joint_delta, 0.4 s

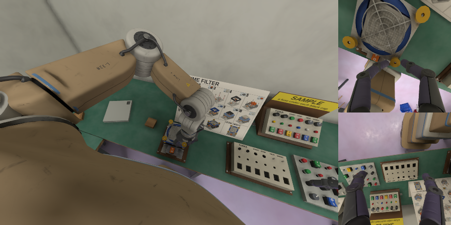R joints 146 60 -128 136 -80 26 69, 271 -365 312, 0 0 -100, 0 100 0, 126, tips 0 -74 146, 0 74 147. L joints 90 -3 -114 102 -66 -6 -37, 283 57 101, 0 0 -100, 62 -78 0, 26, tips 0 22 145, 0 -21 145. Torso joints 589. Base. Head 28 55. Camera 80 32 648, 50 27 -82, 47 -88 0

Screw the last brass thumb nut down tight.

R500500500499500500500500i500500500 L500497500496500501500505t500502501i500498501 B500500500
